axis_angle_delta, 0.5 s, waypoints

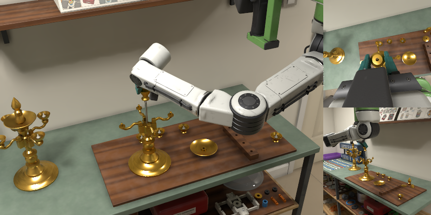R 655 503 365, 61 0 -79, 0 -100 0, 41. Base. Camera -475 847 1035, 79 -28 -54, -36 -93 -4

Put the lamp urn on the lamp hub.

position: 0.0 0.0 -1.3; rotation: 0.04 0.00 1.00 0.7; gripper: 3.1
base: 0.0 -0.1 0.0
